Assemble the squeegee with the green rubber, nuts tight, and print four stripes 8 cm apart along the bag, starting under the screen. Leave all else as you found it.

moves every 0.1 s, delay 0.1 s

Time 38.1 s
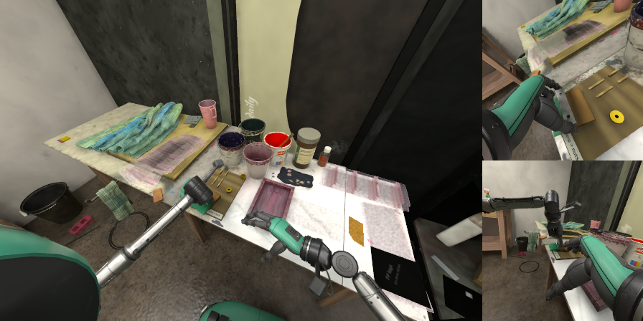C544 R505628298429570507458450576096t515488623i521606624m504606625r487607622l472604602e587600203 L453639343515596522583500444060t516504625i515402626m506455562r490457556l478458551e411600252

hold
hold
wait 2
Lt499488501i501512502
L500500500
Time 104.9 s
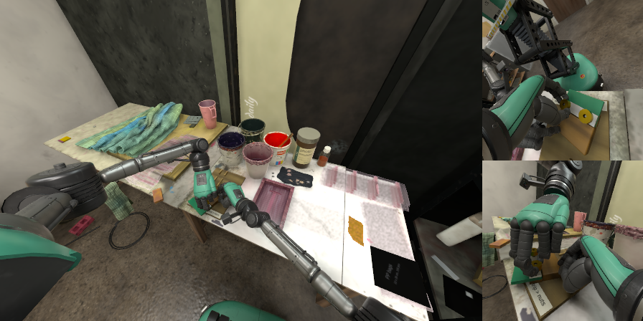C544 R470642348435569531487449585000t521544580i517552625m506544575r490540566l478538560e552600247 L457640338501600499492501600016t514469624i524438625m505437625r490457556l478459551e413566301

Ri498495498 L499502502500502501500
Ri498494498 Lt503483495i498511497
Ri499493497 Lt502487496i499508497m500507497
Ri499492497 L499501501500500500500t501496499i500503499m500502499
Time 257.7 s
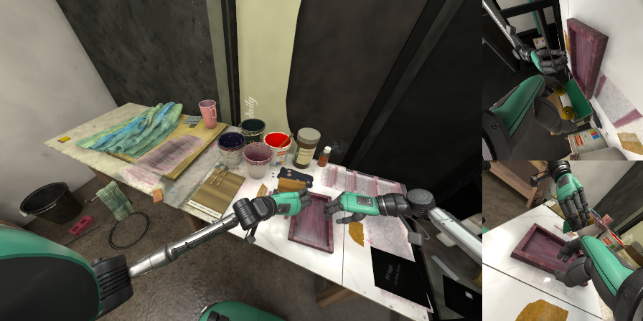C544 R575639320474596507410473535025t515527624i524567626m506567625r490540566l478539560e607580231 L535628335527547584405497532083t516500624i521402625m504402625r488403622l473408608e425602266

R500500501502495498500
hold
hold
hold
R499504500500501500500
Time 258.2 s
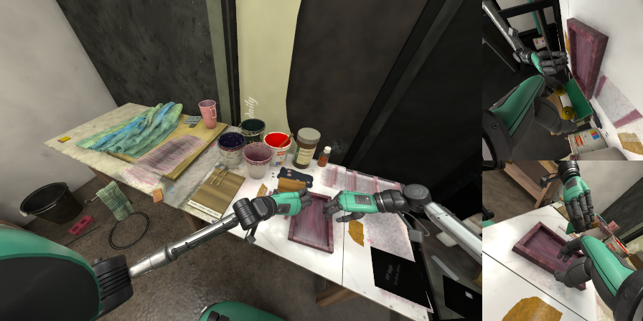C544 R575639320475597508408474531026t515526624i524567626m506567625r490540566l478539560e607580232 L535628335527547584405498532083t516500624i521402625m504402625r488403622l473408608e425602266

R498509500 Lt499456494
R499512500
R500511500
R500510499e500501501
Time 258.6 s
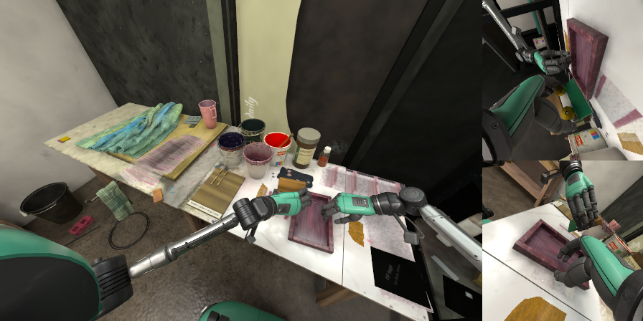C544 R575643320475597508409474531026t515526624i524567626m506567625r490540566l478539560e605582233 L535628335527547584405497532083t515500624i521402625m504402625r488403622l473408608e425602266

R499509499e500500501
R500506500
hold
hold
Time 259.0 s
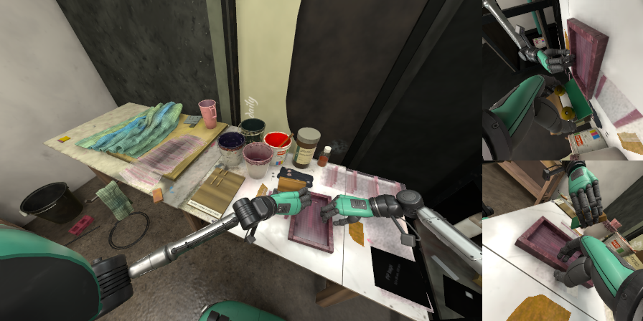C544 R575645321476597508409474531025t515527624i524567626m506567625r490540566l478539560e605581233 L535628335527547584405497532083t515500624i521402625m504402625r488403622l473408608e425602266

hold
hold
R499500499501501500500t500502501i500496500m500497500
R499499499502501500500t500504500i500494500m500495500
R500499500500500500500t500505500i500494500m500495500
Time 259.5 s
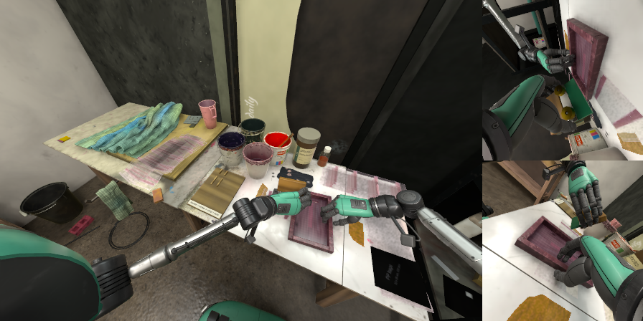C544 R575645320476597509409474532021t515529625i524564626m506565625r490540566l478539560e605581232 L535628335527547584405497532083t515500624i521402625m504402625r488403622l473408608e425602266

R500499501498499501500t500506500i500493500m500495500
Ri500494500m500495500
R500500499500500500500t500504500m500495500
Rt500504498i499496498m500499499
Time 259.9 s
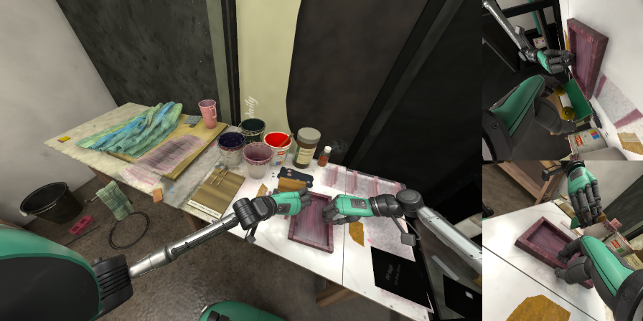C544 R575645320475597507409474532012t515532625i524559626m506560626r490540566l478539560e605581233 L535628335527547584405498532083t515500624i521402625m504402625r488403622l473408608e425602266

R500500499t501513495i498493497m500496497r500500498l501500498 Lt501455494
Rt502521492i497490496m499492496r500500497
Rt502522492i498489496m499491496l501500497
Ri498488496r500500497
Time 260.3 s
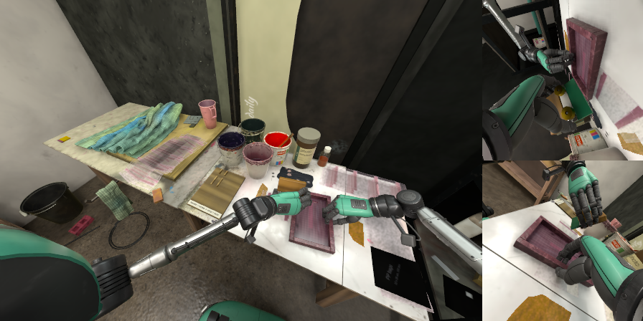C544 R575645320476597508409474532009t515534624i523558626m506559625r490540564l479540558e605581233 L535628335527547584405497532083t515500624i521402625m504402625r488403622l473408608e425602266

R500499500501500500500t503521492m500490495r500500497l501500498
Rr500500497l501500498
Rr500500497l500500498
R500498500l500500498
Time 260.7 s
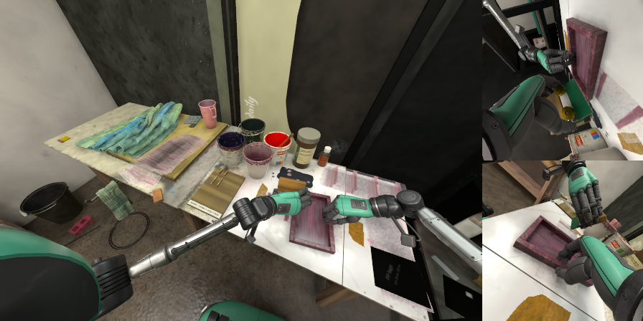C544 R575645320476597509409474531009t515535624i524558626m507559625r490540560l479540555e605581233 L535628335527547584405497532083t515500624i521402625m504402625r488403622l473408608e425602266

R500495500r500501497l500500498
R500492500
R500488499l500501498
R500486499
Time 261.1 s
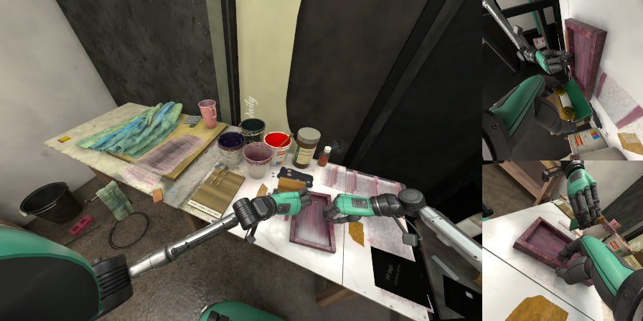C544 R575642320476597509409474531009t515535624i524558626m507559625r491541558l479540553e606580232 L535628335527547584405497532083t515500624i521402625m504402625r488403622l473408608e425602266

R500490500r499501499
hold
Rl500501499
Rt504521492r500501499
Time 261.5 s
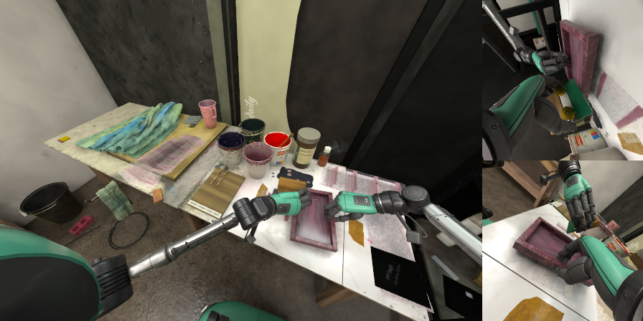C544 R575640320476597509409474531009t515535624i524558626m507559625r490541557l478541552e607580232 L535628335527547584405497532083t515500624i521402625m504402625r488403622l473408608e425602266

R501499499
R507499497 Lt502455494m500509500r500507501
R515499494500501500500
R522500491500502500500
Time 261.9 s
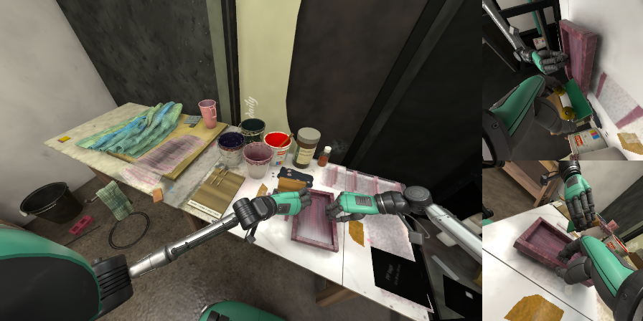C544 R577640320476597509409474532009t515535624i524558626m507559625r490542556l478542551e607580231 L535628335527547584405498532083t516500624i521402625m504402625r488403622l473408608e425602266

R526500489500502501500
R528499489500502501500
R527500490
R519506492500501500500
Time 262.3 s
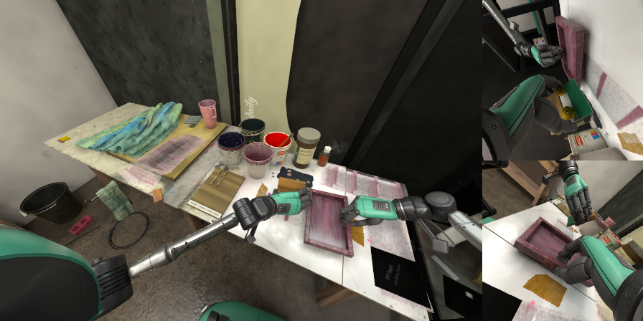C544 R589640315476597509410474534009t515535624i524558626m507559625r490542556l478542551e610578227 L535628335527547584405497532083t516500624i521402625m504402625r487403622l473408608e425602266

R511510496
R504512498
R501509500
R499505500
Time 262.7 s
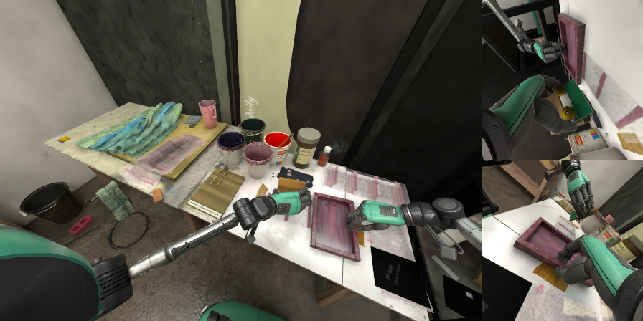C544 R592645314476596509410474535009t515535624i524558626m507559625r490542556l478542551e609579228 L535628335527547584405497532083t516500624i521402625m504402625r487403622l473408608e425602266

hold
hold
R500500500499500500500t502515495i498491497m499493497r500501500
R500500500498500500500t501504499i499497499m500498499r500501500
R500500500499500500500t500499500i500501500m500501500r500499500
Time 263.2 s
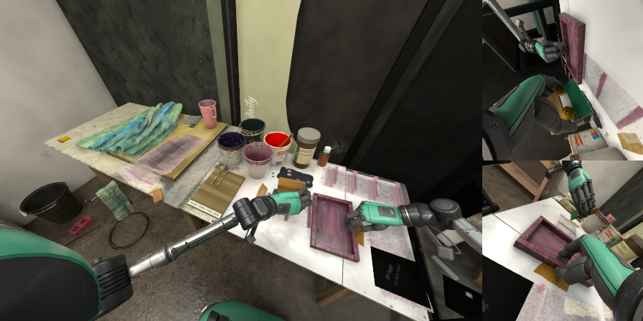C544 R592645314476597508410474535009t515534624i524558626m507559625r490543556l478542551e608579229 L535628335527547584405497532083t516500624i521402625m504402625r487403622l473408608e425602266

R500498499501500500500t500499500i500502500m500501500r500499500
R500491499t500498500i500502500m500502500
R500483499500502500500t500498500i500502500m500502500e508492492
R500481498497509503500t500494500i500507500m500506500r500500502l500499501e510491487
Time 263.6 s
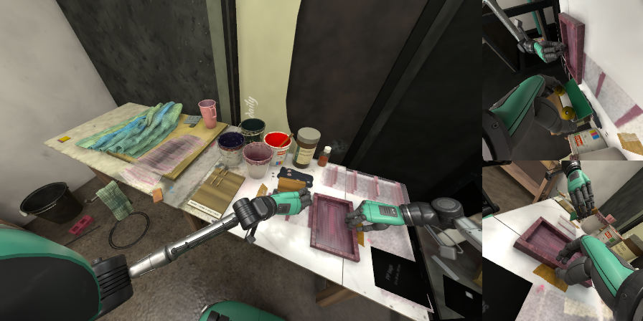C544 R592642314476597509410474536014t515532624i524561626m507561625r490542556l478542551e610578227 L535628335527547584405497532083t516500624i521402625m504402625r487403622l473408608e425602266

R500486495493517507500t500489500i500512499m500511500r500500504l500499503e509493481
R500493494490524510500t500484500i500516499m500516500r500499503l500499503
R500498493489528511500t500482500i500518499m500518500r500499506l501498506 L501500500
R500501493488529512500t500481500i500518500m499518500l500500503 L508501501
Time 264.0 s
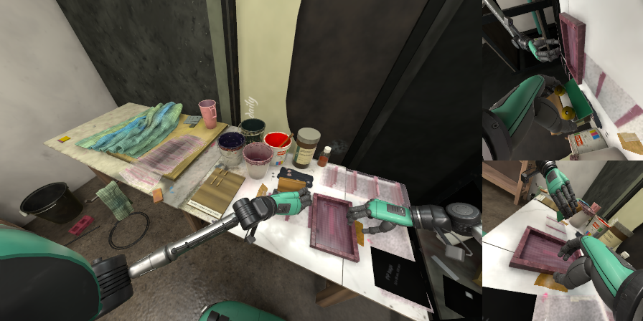C544 R592638312466594506430471565046t515516624i524577625m507577625r490541560l478540555e613576218 L535629335527547584405498532083t516500624i521402625m504402625r487403622l473408608e426602266

R499502493488529512500t500482500i500517500m499517500r500500504l500500503 L517501503
R500502493488529512500t500489500r500500502l500500502 L528503505
R500502493488529512500m500506500r500500502 L537504507500501500500
R500501493488529512500e509482480 L544504508
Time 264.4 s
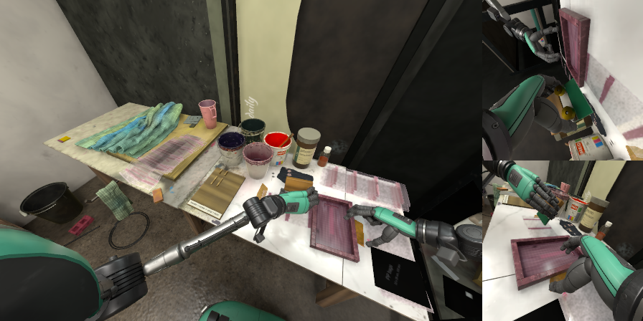C544 R591639309453588507469476592079t515500624i524594625m506594625r490540565l478539558e616572207 L546630337527547584405497532083t516500624i521402625m504402625r487403622l473408608e436604268

R499501493488530511500l501500501 L547505508500501500500t500455494
R499501492487530511500 L549506508500501500500
R499502492488529511500 L548505508500502500500
R499501493490525510500 L542504507
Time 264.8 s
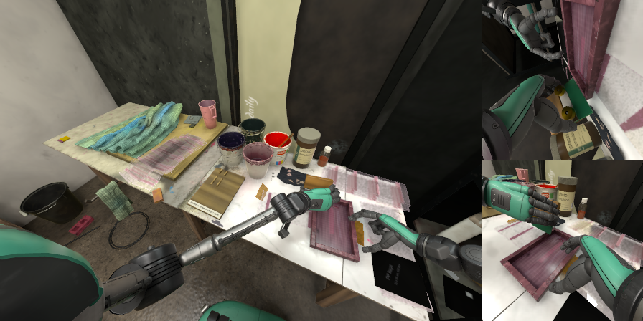C544 R590639306444582514513492599079t515500624i524594625m506594625r490541566l479539559e620563202 L566633341528547584406497533083t516500624i521402625m504402625r487403622l473408608e456602273

R499501494491521509500 L535503505
R500501495492518507500 L528503503
R500500496494514506500 L522502503500501499500e520487511
R499499497496510505500 L515502502e512488512
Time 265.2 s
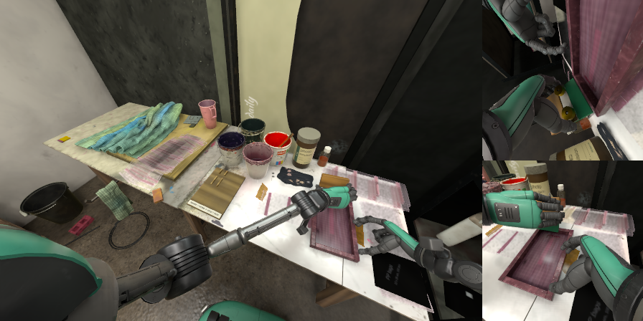C544 R590640304440578520537504593079t515500624i524594625m506594625r490541566l479539559e622556202 L577634343528547583406497534083t516500624i521402625m504402625r487403622l473408608e466598275

L508500502e506493508
Le502498502
hold
hold
R500500500
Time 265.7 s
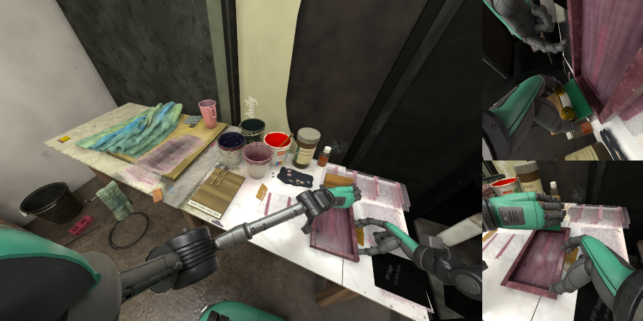C544 R590640304439576522542508590079t515500624i524594625m506594625r490541566l479539559e622555202 L580635344529547583406498534083t516500624i521402625m504402625r487403622l473408608e470595278

hold
R500500500
hold
R500500500
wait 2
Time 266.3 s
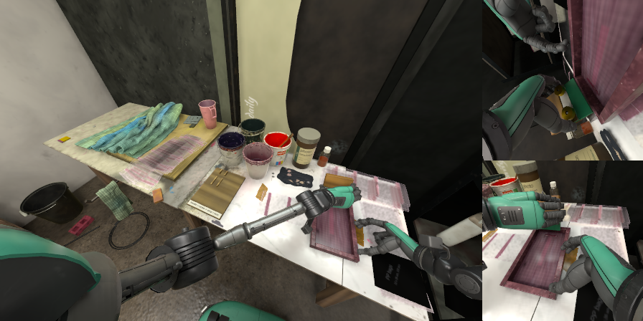C544 R590640304439576522542508590079t515500624i524594625m506594625r490541566l479539559e622555202 L580635344529547583406498534083t516500624i521402625m504402625r487403622l473408608e470595278

R500504500e500501503
R501508499500501499500e500502504
R501509499e500502503
R500508500e499505503
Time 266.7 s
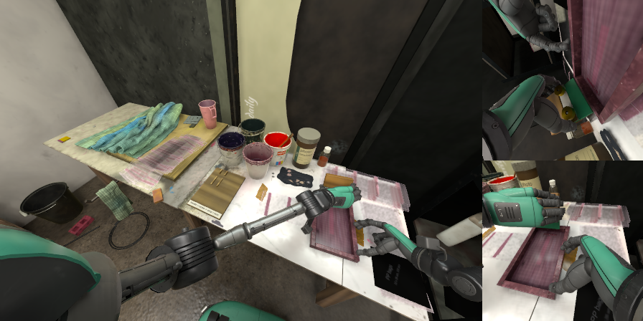C544 R590642304440577522543507590079t515500624i524594625m506594625r490541566l479539559e622555203 L580635344529547583406498534083t516500624i521402625m504402625r487403622l473408608e470595278

R500508500e499505503
R500510499i499501500e499505503
Ri498501500e499504502 L500500500
Ri497501500
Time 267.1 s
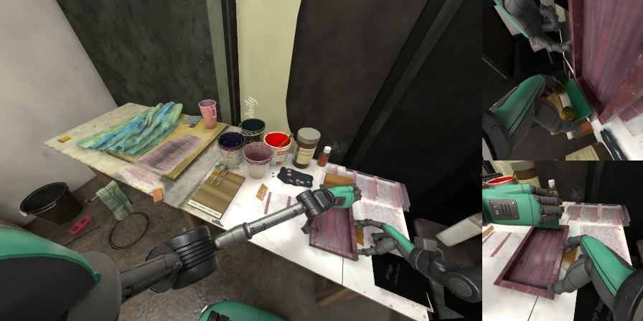C544 R591643305440576524543506590080t518499624i526593625m506594625r490541566l479539559e623556205 L580634344529547583406498534083t516500624i521402625m504402625r487403622l473408608e470595279

Rt496501500i496502500
Rt495501500i495502500
L500501501
Rt494501500i495502500 L501506501501501500500
L501511502
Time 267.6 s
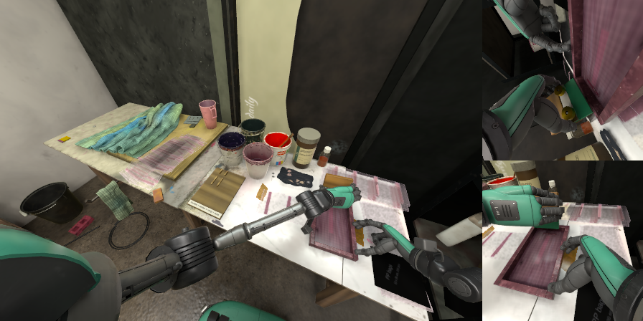C544 R591643305440576524543505590080t517499624i525593625m506594625r490541566l479539559e623556205 L580636344530546584406498535083t516500624i521402625m504402625r487403622l473408608e470595279

Rt494501500i495503500 L501513502501501500500
Ri495503500 L501512502e502497504
Rt494502500 L501511501t499455493r500507501e502496505
Rt493502500i495504499 L501510501e502497503
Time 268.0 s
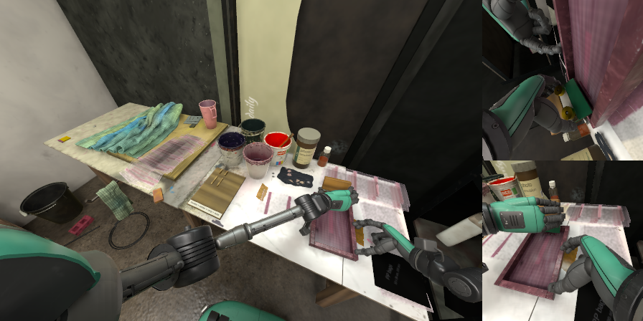C544 R591643305440576524543505590080t517499625i525593626m506594625r490541566l479539559e623556205 L581640345530545584406497535083t516500624i521402625m504402625r487403622l473408608e471594279

Ri494504499 Le501499501
hold
L500501501
Rt493502499
hold
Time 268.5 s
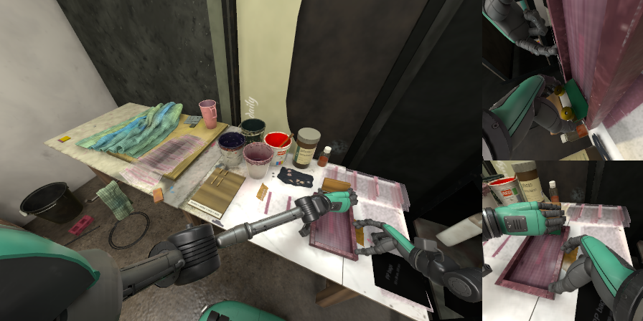C544 R591643305440576524543505590080t516499624i523594626m506594625r490541566l479539559e623556205 L581642345530545584406498535083t515500624i521402625m504402625r487403622l473408608e472594280

Ri495504499
L501502502
Rt493502500
Ri496504499 L501502502
hold
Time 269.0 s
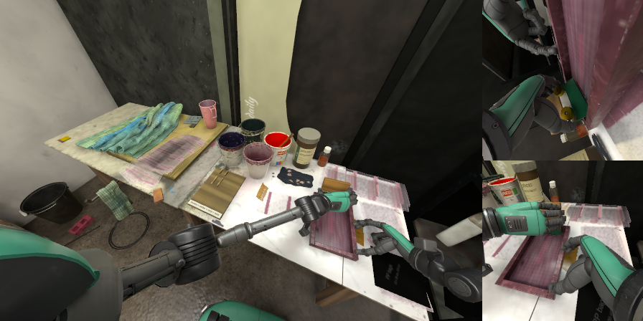C544 R591643305440576524543505590080t516499624i523594625m506594625r490541566l479539559e623556205 L581642345530545584406498535083t515500624i521402625m504402625r487402622l473408608e472594280

Lt501456494m501508500
Rt492502500
L500502499500501501500
L498503494
Rt492501499 L496503489499500501500t502455494
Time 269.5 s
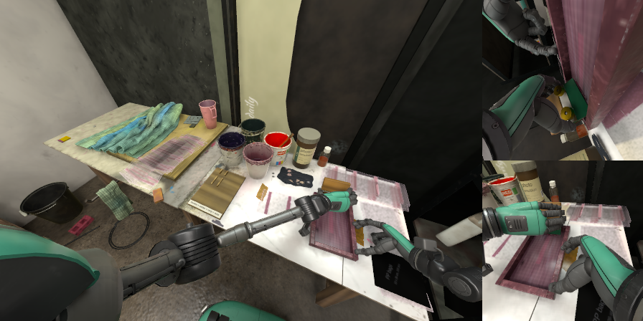C544 R591643305440576524543506590080t515500625i523594625m506594625r490541566l479539559e623556205 L581642345531545584407498536083t515500624i520402625m504402625r487403622l473408608e471594280

L494504483498500501500e488509494
L493504480498500502500e485508496
L493505478497500502500e485507496
R501511498t493503500i497505499 L493505478497500502500t504454493m501509500l499500500
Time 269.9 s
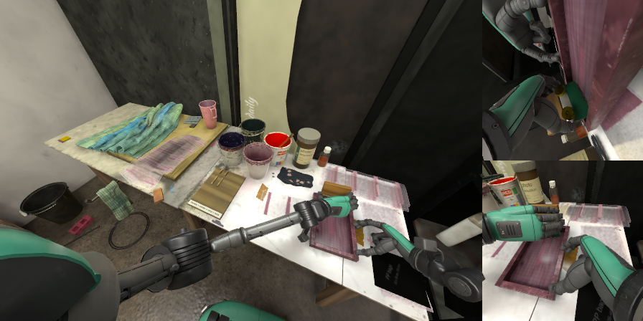C544 R591643305440576524543506590081t514498624i523594625m506594625r490541566l479539559e623556205 L578642338530547583406498535083t513500624i520402625m504402625r487403622l473408608e466597278

L492505478497500502500
L492505478496501503500
Rt494504500 L492505478
Ri497505500 L492505478497501502500t506454493i501535499l498499500
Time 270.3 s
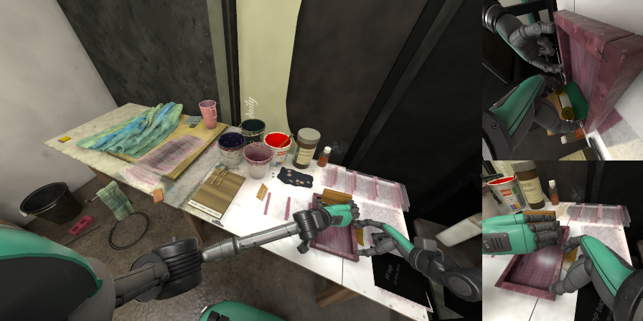C544 R591643305440576524543506590081t514498624i523594625m506594625r490541566l479539559e623556205 L576642331530549582406498535083t513500624i520402625m503402625r487403622l473408608e462600275

L492505478496500502500
Rt495505500 L493505478496500503500
Ri497505499 L493505478497500503500
L493506479497500502500t506454493i500534499l499501501
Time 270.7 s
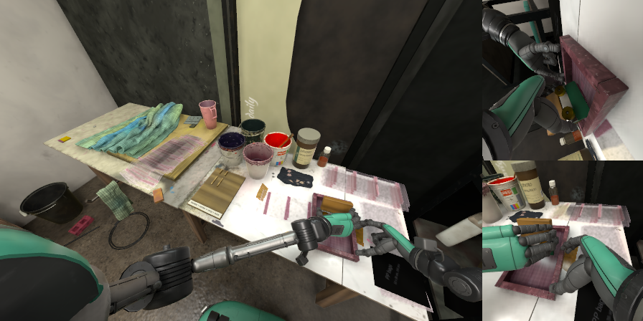C544 R591643305440576524543506590081t514499624i523594626m506594625r490541566l479539559e623556205 L572642322529552580406498535083t514500624i520402625m503402625r487403622l472407608e457603270

L493506479496501502500
L494506484l499503501
Rt496505500 L497505491l499500500
hold
